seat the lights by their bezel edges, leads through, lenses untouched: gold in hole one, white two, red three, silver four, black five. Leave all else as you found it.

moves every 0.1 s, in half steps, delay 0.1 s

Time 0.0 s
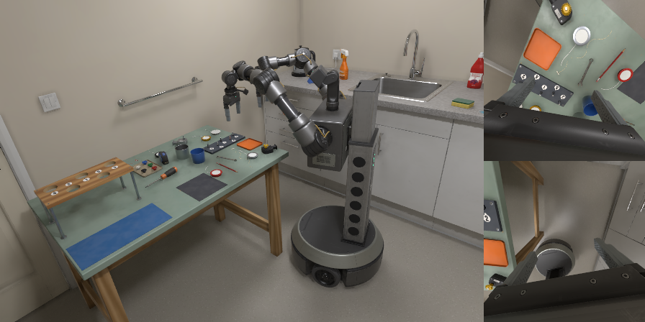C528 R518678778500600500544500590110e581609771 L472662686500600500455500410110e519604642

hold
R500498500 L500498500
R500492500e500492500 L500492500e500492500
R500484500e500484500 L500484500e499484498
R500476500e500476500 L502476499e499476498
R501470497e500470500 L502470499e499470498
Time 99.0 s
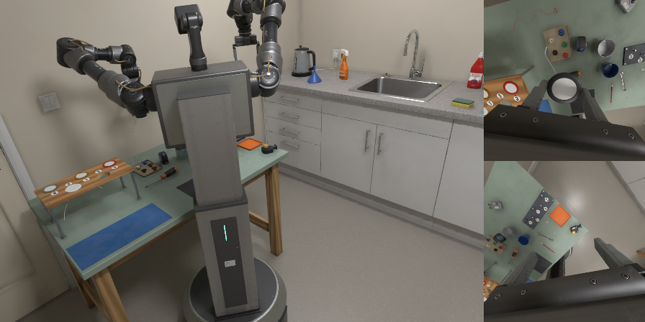C528 R497591703500600500599500517110e529522648 L358632643500600499594500535063e316545604

B480499530
R497496493 L496498491 B469499547
B461498559
R494492485 B456497566
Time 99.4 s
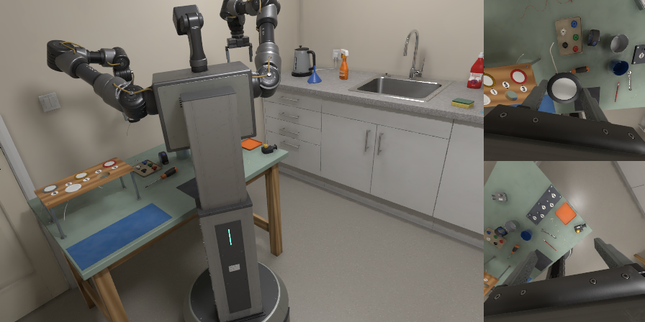C528 R482592697500600500596500528110e520522645 L350632620500600499589500546063e313545575

B455497569
B458497562
B463498554
B472499540
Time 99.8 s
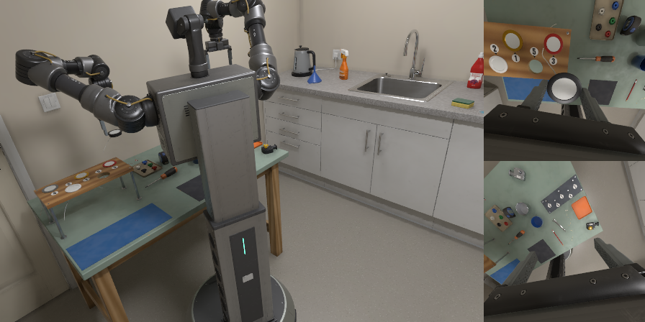C528 R458591680500600500589500546110e505522638 L344631580500600500578500562063e316545529

B483499524
R501502508 L501502506
R502504510 L500502509
L500502511
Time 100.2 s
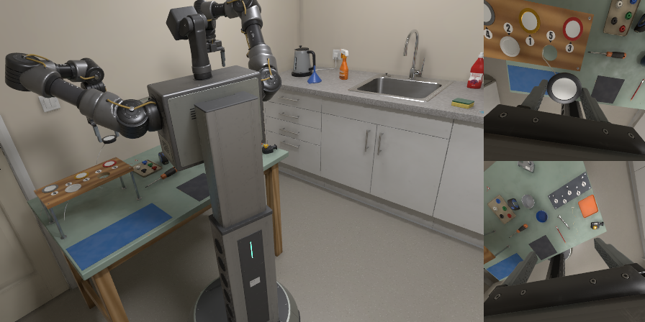C528 R454591676500600500587500550110e503522636 L344631572500600500576500565063e318545520

hold
hold
hold
hold
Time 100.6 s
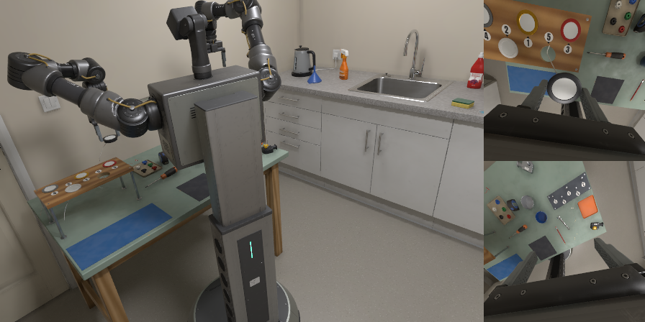C528 R454591676500600500587500550110e503522636 L344631572500600500576500565063e318545520

hold
hold
hold
hold
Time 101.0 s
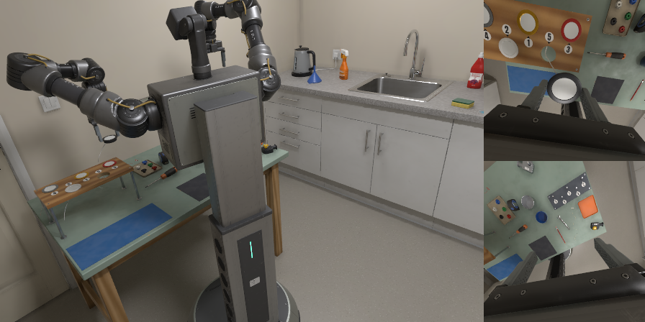C528 R454591677500600500587500550110e503522636 L344632573500600499576500565063e318545520

hold
hold
hold
hold
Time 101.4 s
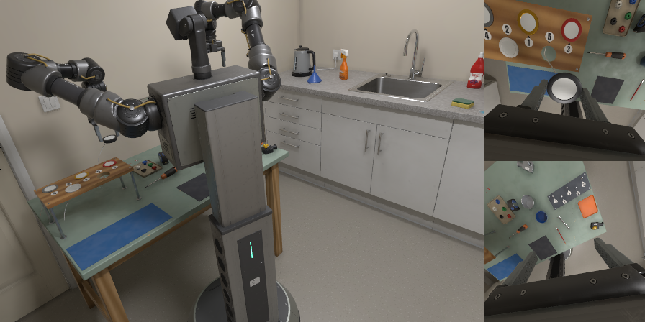C528 R454591677500600500587500550110e503522636 L344632572500600500576500565063e318545520

L506516493
L511534484
L513552479
L513560479502498499500
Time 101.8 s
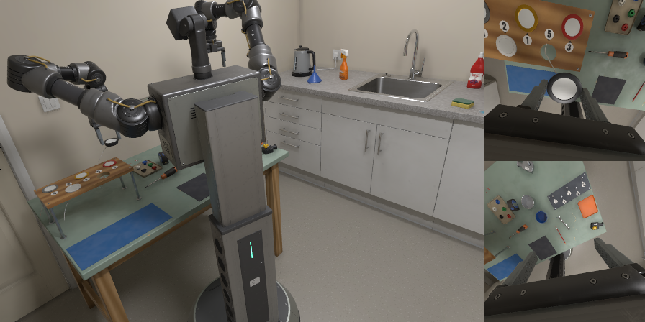C528 R454591677500600500587500550110e503522636 L346639570500600499576500565063e316548521

L509560485
L501556493
L490554502
L481552506e491530510
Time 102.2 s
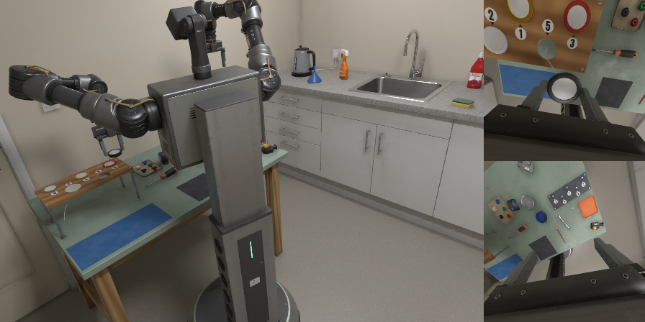C528 R454591677500600500587500550110e503522636 L346651569500600500575500566063e313556523

L471548504
L465546500
L459544496499500498500
L456542493496500495500e482550479
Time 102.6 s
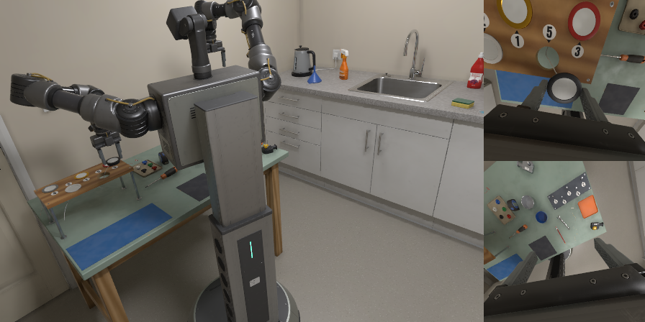C528 R454591677500600500587500550110e503522636 L338660569502600499575500566063e311563522

L450540491490500493500
L450538491487500490500
L458532494490500491500
L470522496492500492500
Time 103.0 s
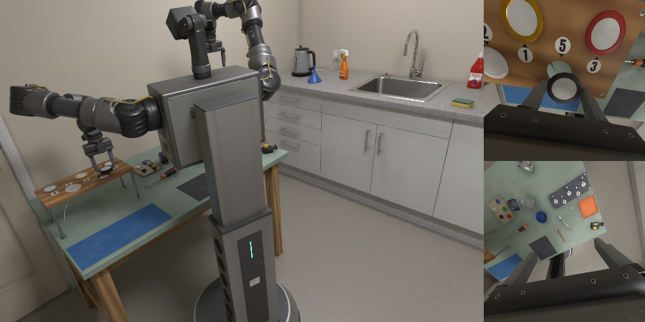C528 R454591677500600500587500550110e503522636 L330667567507599492575500566063e309571521

L483512496494500496500
L492506497
L497502499
hold
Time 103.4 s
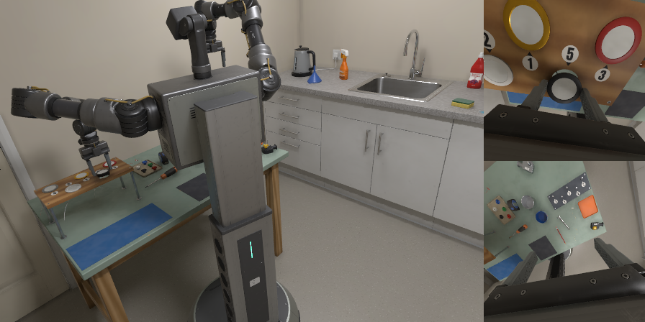C528 R454591677500600500587500550110e503522636 L327669567509599490575500566063e309572521

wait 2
L500500500
L499502503
L499506503
L499508503
L499508503
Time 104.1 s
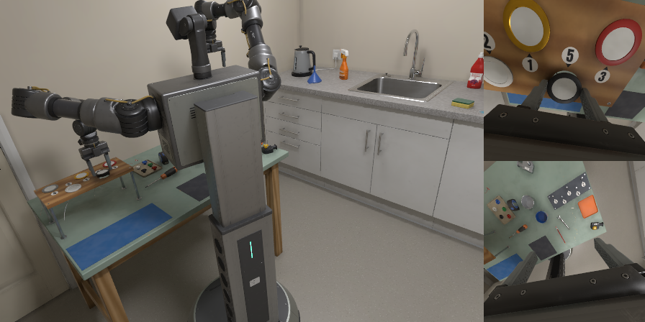C528 R454591677500600500587500550110e503522636 L327670567509599490575500566063e309572522

L495504504
L495502504503500501500
L497500503507500506500
L497502503511500510500
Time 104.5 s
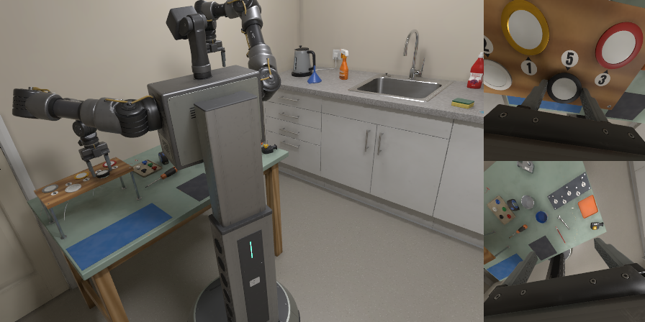C528 R454591677500600500587500550110e503522636 L326671568508599491575500566063e309573522

L499502503514500511500
L499504503514500511500e493514475
L499506503510500507500
L498510501506500504500
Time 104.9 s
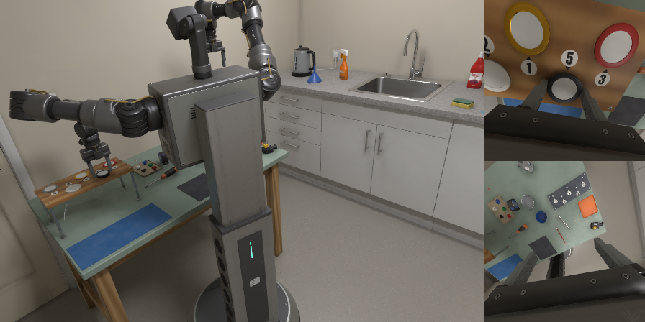C528 R454591676500600500587500550110e503521636 L327671567501600498575500566063e308575517

L500512500
L500510500
hold
hold
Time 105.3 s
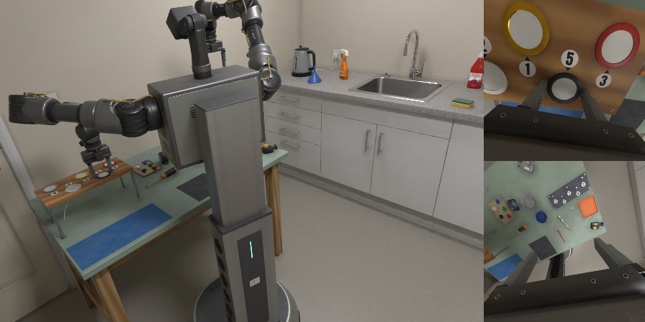C528 R454591677500600500587500550110e503521636 L327673567500600500575500566063e308576517

L501502502500500500512
L503498501500500500513
L503480501
L500458500500500500512
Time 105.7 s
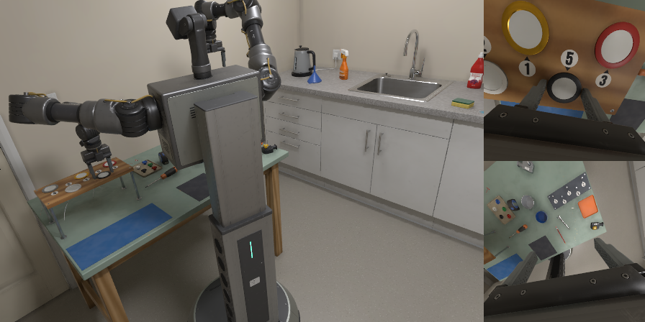C528 R454591677500600500587500550110e503522636 L327671568500600500575500566080e308575517

L500428500
L502408499499500498503
L500404500
L499416498e511450484
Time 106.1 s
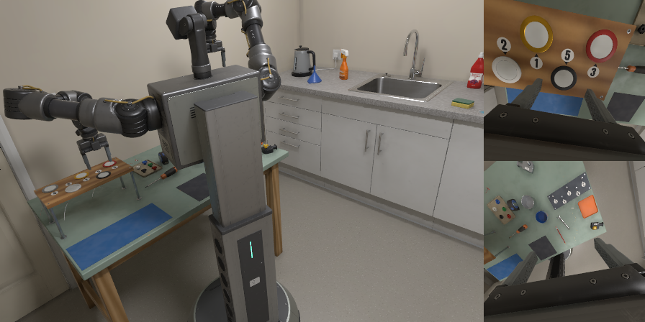C528 R454591677500600500587500550110e503521636 L327655568500600500575499566083e309567513

L500438500e512454493
L500460500e510466498
L500480500e507478501
L500490500e505484502
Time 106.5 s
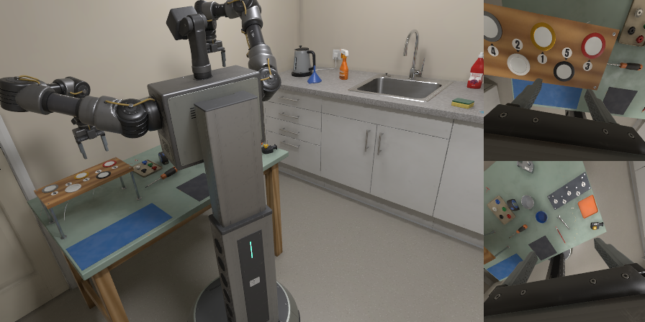C528 R454591677500600500587500550110e503522636 L327646568501600500576500566083e311560511

Le503492503
hold
hold
hold
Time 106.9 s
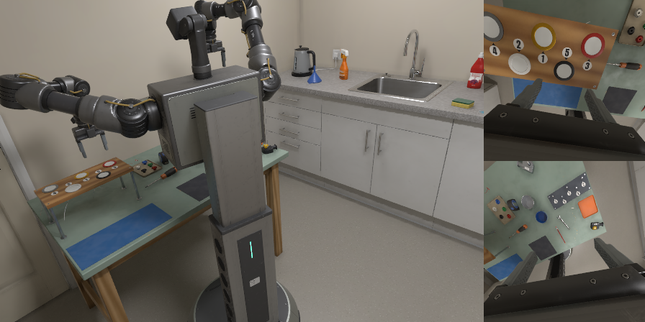C528 R454591677500600500587500550110e503522636 L327646568501600500575500566083e311559512

hold
hold
hold
hold
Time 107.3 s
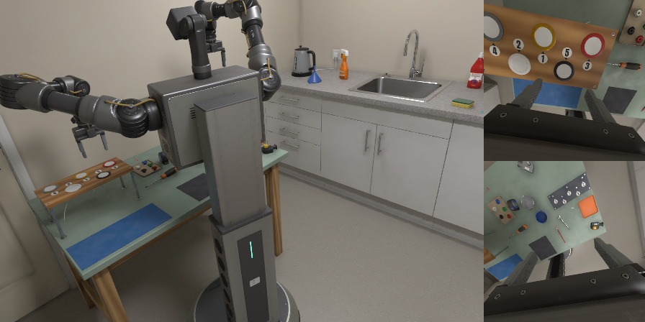C528 R454591677500600500587500550110e503522636 L327646568501600500575500566083e311559512

hold
hold
hold
hold
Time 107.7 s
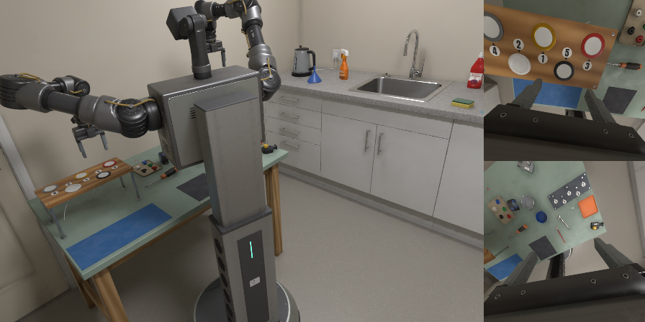C528 R454591677500600500587500550110e503522636 L327646568501600500575500566083e311559512

done
